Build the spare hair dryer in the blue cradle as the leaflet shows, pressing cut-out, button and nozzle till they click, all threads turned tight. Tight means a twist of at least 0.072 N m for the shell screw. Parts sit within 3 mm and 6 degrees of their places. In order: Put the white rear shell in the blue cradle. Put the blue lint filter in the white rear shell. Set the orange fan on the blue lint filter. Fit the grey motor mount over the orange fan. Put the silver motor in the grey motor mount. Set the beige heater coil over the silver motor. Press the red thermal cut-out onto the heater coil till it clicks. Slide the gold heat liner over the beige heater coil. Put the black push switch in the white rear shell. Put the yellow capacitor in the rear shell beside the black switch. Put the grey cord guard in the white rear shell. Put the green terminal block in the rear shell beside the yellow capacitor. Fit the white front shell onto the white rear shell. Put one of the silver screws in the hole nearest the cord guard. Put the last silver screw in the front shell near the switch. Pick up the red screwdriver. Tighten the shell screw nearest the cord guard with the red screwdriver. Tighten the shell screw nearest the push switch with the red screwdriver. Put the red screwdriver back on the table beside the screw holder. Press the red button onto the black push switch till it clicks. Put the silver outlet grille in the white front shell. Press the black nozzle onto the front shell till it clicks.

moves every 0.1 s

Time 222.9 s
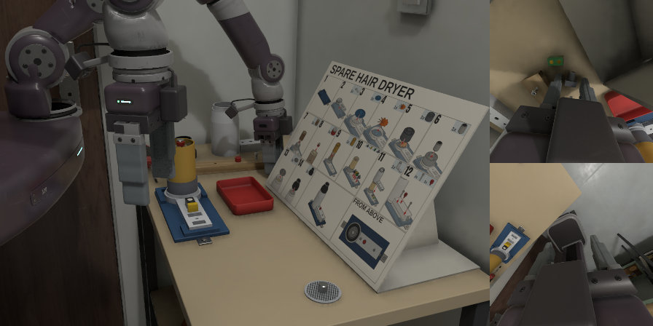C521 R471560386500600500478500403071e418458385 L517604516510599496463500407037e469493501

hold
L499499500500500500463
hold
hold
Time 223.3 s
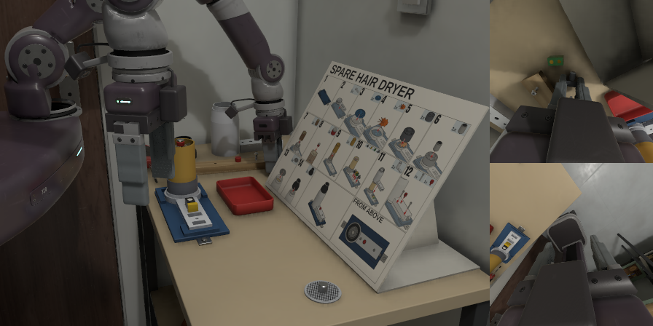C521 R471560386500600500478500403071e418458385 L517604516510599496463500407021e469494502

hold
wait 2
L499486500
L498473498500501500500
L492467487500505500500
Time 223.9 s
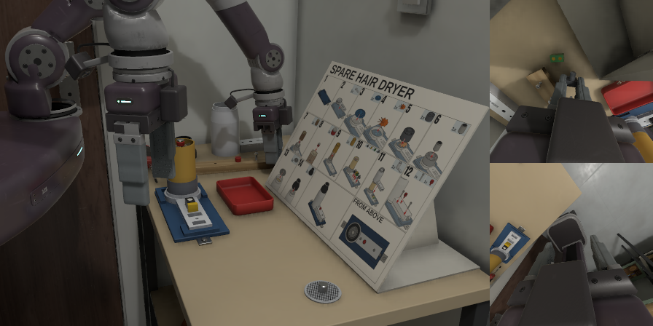C521 R471560386500600500478500403071e418458385 L516597515510599496461500408021e467490501

L486467476500509500500
L481474466500512501500
L477483459499514501500
L475488456499516501500
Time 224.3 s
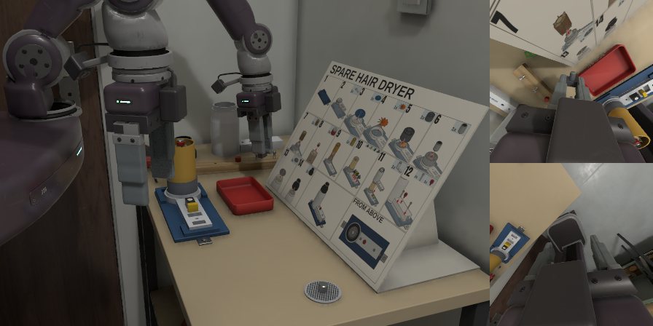C521 R471560386500600500478500403071e418458385 L508587500509599495445501417021e459478492

L474490456499516501500
L474492455499516501500
L474494455499516500500
L474497455499517500500
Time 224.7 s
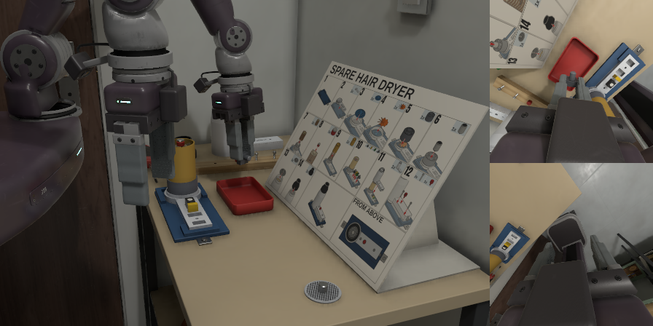C521 R471560386500600500478500403071e418458385 L498584480508599492426501433021e452471482

L474500455499517501500
L474503455499516501500
L473505455499516501500
L474506455499516500500
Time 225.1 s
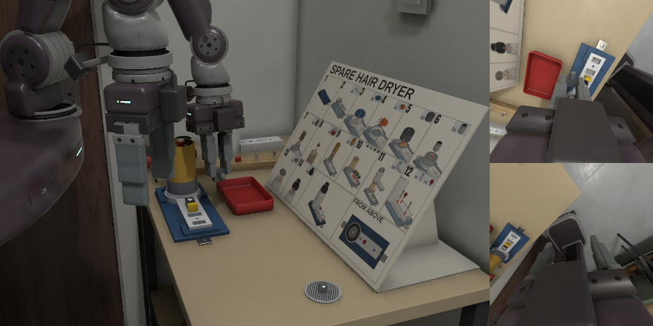C521 R471560386500600500478500403071e418458385 L487585460505599491412500453021e448469472

L475509458499515500500
L481517468499512501500
L487524479499508501500
Re500501500 L493522489499504500500e515513488
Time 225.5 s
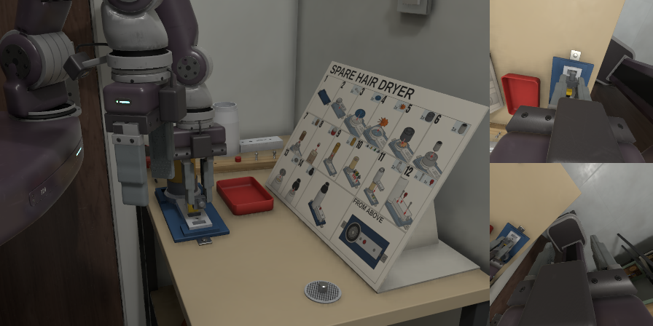C521 R471560386500600500478500403071e418458385 L480593448503599490406499467021e449473463

L497516496
L499510500
L499505501
hold
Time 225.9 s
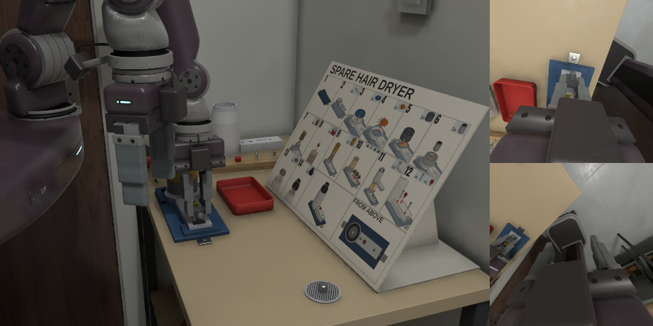C521 R471560386500600500478500403071e418458385 L480597448503599490405499467021e453476462

L500500500
hold
hold
L499499500
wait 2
L499501500
L500503500
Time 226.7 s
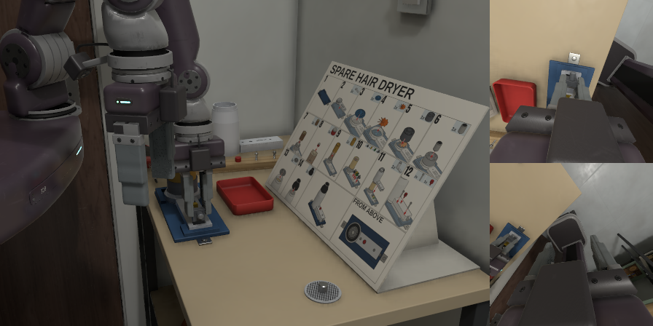C521 R471560386500600500478500403071e418458385 L480598447503599490406499467021e453476461

L500505500
L500506501
L499506501
L499506500500500499500
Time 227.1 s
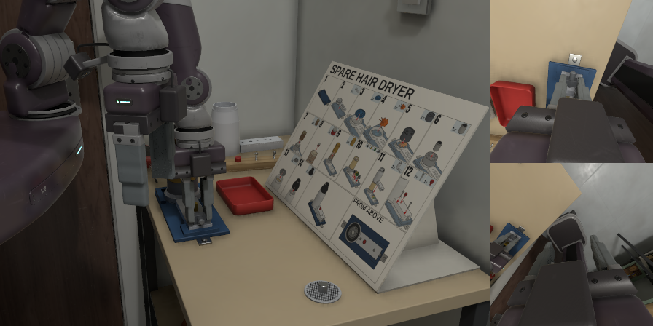C521 R471560386500600500478500403071e418458385 L480601448503599490406499467021e455478461

hold
hold
hold
hold
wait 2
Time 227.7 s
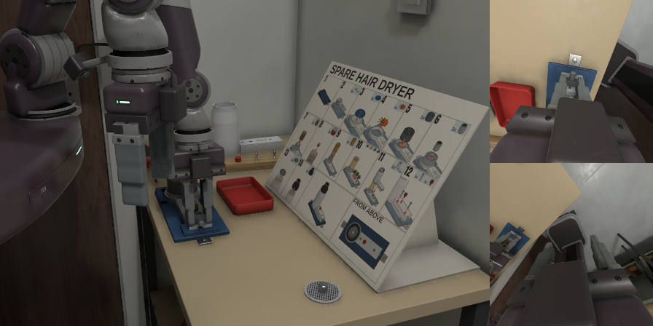C521 R471560386500600500478500403071e418458385 L480601447504599490405500467021e455479461

L499500500500500500510
hold
hold
hold
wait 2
